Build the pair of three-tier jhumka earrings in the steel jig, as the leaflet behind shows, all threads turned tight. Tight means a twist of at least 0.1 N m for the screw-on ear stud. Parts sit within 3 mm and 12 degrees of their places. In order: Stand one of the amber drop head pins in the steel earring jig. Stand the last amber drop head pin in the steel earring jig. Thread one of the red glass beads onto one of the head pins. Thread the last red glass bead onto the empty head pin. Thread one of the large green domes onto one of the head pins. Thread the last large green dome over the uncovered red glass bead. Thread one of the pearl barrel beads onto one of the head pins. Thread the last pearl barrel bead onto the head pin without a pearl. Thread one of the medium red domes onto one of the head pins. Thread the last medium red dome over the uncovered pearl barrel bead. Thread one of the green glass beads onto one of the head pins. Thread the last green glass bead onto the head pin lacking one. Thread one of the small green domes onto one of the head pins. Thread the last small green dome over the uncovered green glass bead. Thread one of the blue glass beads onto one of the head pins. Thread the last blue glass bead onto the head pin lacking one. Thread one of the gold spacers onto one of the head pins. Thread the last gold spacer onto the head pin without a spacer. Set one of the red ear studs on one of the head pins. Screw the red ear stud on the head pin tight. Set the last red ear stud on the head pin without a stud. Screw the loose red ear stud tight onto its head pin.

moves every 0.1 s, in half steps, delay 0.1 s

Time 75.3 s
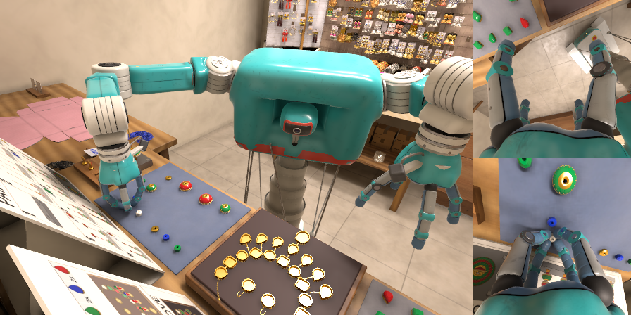C532 R440605366500600500544500410010t500489624i512500624m500512624r489500624e416555434 L575577337501600500403501524126t500573623i573500623m500427623r427500623e641544361

Rm500492495
R500500503t500505497m500493496
Ri492500496r508500496
hold
R500498503
R500492503
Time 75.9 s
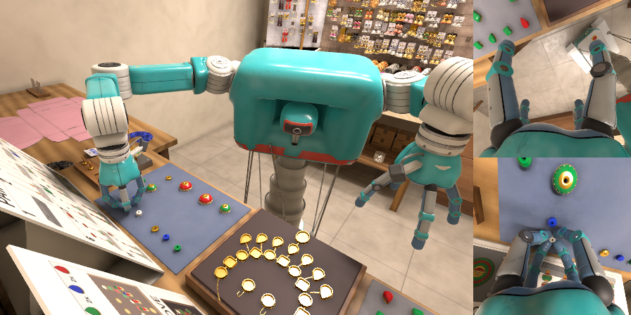C532 R440605366500600500544500410008t500489622i511500623m500511622r490500623e416555434 L575577337501600500403501524126t500573623i573500623m500427623r427500623e641544361

R499478504500502500500
R499458510
R493430532499508499500e489464528
R488408556500516500500e484448548
R484400575500520500500
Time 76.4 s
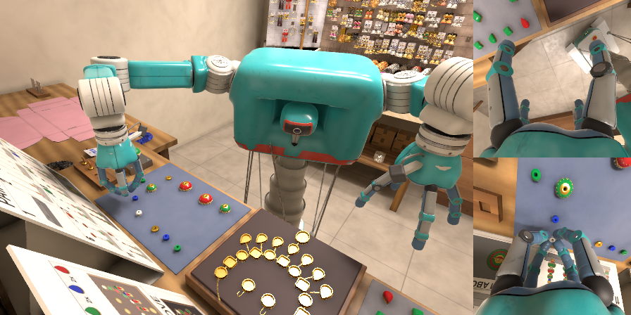C532 R439594370500600500539500408008t500489622i511500623m500511622r490500623e414551437 L575577337501600500403501524126t500573623i573500623m500427623r427500623e641544361

R482404583500520500500
R480410592501522499500
R479418599501524499500
R476438605500522500500
R476460605501520501500
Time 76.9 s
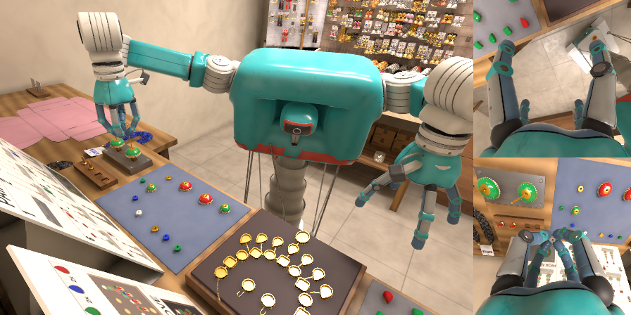C532 R434571394500600499520499402008t500489622i511500623m500511622r490500623e410538458 L575577337501600500403501524126t500573623i573500623m500427623r427500623e641544361

R483480582503514500500
R490492550501510499500
R493500523
R498504509
hold
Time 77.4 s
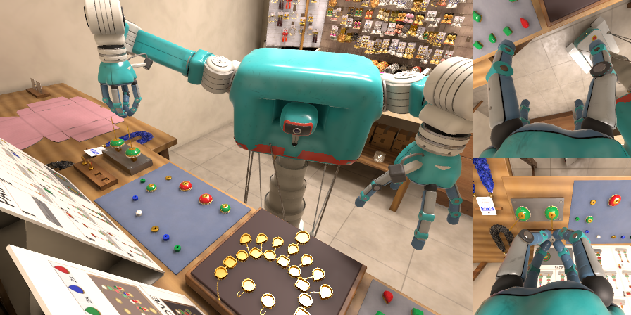C532 R430568410500600500510500400008t500489622i511500623m500511622r490500623e412532478 L575577337501600500403501524126t500573623i573500623m500427623r427500623e641544361

R500500500
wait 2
R501498501
Ri492499496m500493497r509499495
hold
R499502501
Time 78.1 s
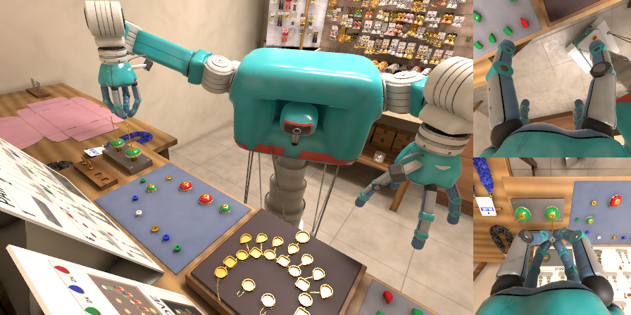C532 R430568410500600500510500400008t500489622i511500623m500511622r490500623e412532478 L575577337501600500403501524126t500573623i573500623m500427623r427500623e641544361

R499506501
R500508503
R500508503
R500508503
R500508500
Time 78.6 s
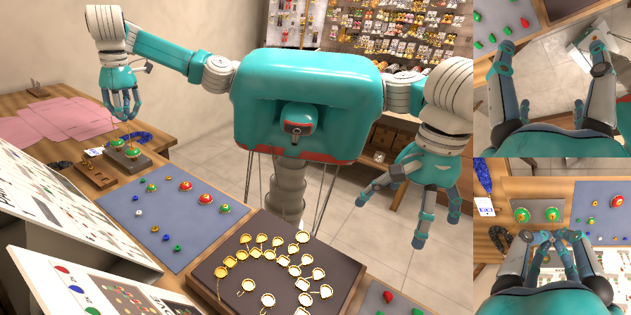C532 R430570410500600500510500400008t500489622i511500623m500511623r490500623e412532478 L575577337501600500403501524126t500573623i573500623m500427623r427500623e641544361

R500506500
R501506501
R500506503
R500506503
R500506503
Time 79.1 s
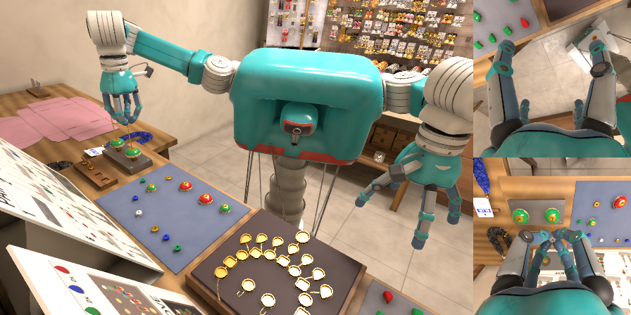C532 R430573410500600500510500400008t500489622i511500623m500511623r490500623e412533479 L575577337501600500403501524126t500573623i573500623m500427623r427500623e641544361

hold
R500498500
hold
hold
R500512503
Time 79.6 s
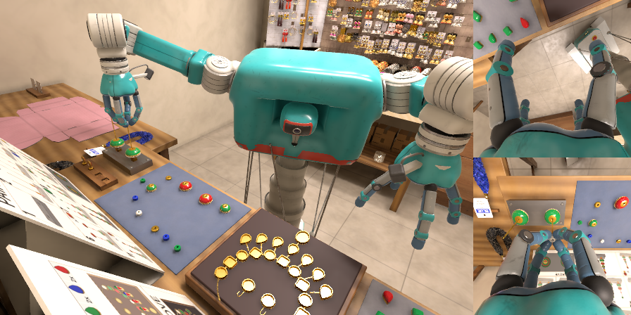C532 R430574410500600500510500400008t500489622i511500623m500511623r490500623e412533479 L575577337501600500403501524126t500573623i573500623m500427623r427500623e641544361

R500532503
R501554501
R501568501
R500562500
R499542501
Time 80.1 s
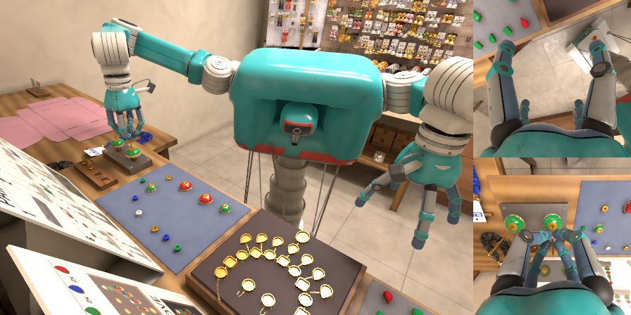C532 R430585410500600500510500400008t500489622i511500623m500511623r490500623e411534480 L575577337501600500403501524126t500573623i573500623m500427623r427500623e641544361

R501518501
hold
hold
hold
Rt500502499i496499498m500496498r504499498
R500494503t500499500i499500500m500499500r501500500
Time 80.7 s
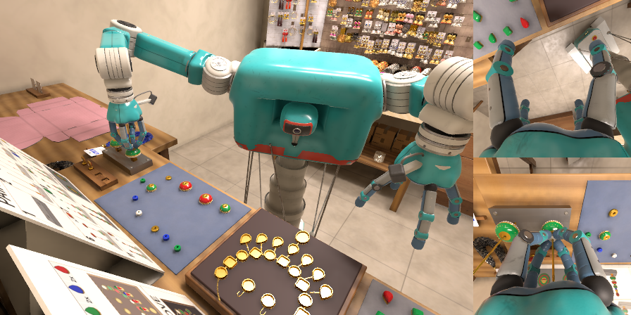C532 R430591410500600500510500400008t500489622i511500623m500511623r490500623e411534480 L575577337501600500403501524126t500573623i573500623m500427623r427500623e641544361

R500492503t500498500i502500500m500502500r499500500
R501488501t500497500i503500500m500503500r497500500
R500472500t500497500i504500500m500504500r496500500
R499448501t500494500i507500500m500507500r492500500
R500416503t500494500
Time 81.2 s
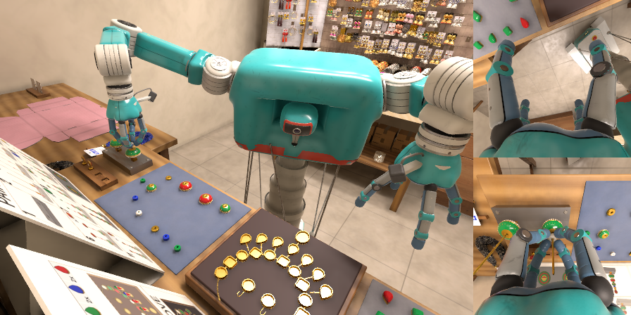C532 R430588409500600500510500400014t500486623i514500623m500514623r487500623e411534480 L575577337501600500403501524126t500573623i573500623m500427623r427500623e641544361

R503398497
R511418475
R521456449e492510425
R531494420m500501500
R540520399
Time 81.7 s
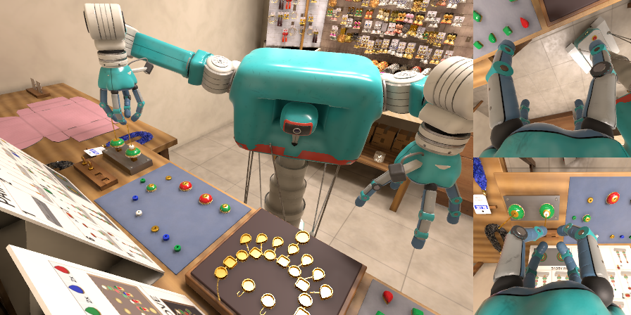C532 R432569404500600500510500400026t500480623i520500623m500520623r480500623e410534471 L575577337501600500403501524126t500573623i573500623m500427623r427500623e641544361

R542544396
R541556400
R537564404
R537568407
R535570413
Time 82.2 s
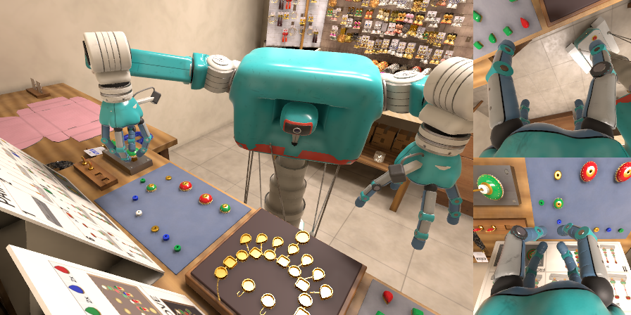C532 R443581377500600501510501400027t500480623i520500623m500520623r480500623e414544441 L575577337501600500403501524126t500573623i573500623m500427623r427500623e641544361

R530568425
R520556454e521524462
R509542481
R501522496
R500510500
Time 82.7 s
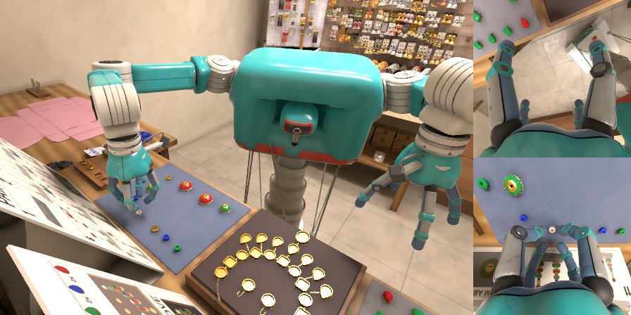C532 R449598360500600500510500400027t500480623i520500623m500520623r480500623e420552426 L575577337501600500403501524126t500573623i573500623m500427623r427500623e641544361

hold
R500498503
R500498503
hold
hold
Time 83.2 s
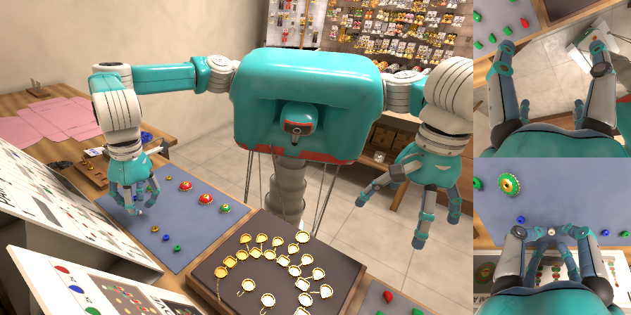C532 R449600360500600500510500400027t500480623i520500623m500520623r480500623e420553426 L575577337501600500403501524126t500573623i573500623m500427623r427500623e641544361

R499512501t500504501i495500500m500495500r506500500
R497524503
R499526504t500504500i495500500
R500518503t500506500i494500500m500495500r506500500
R501508501i495500500m500495500r506500500
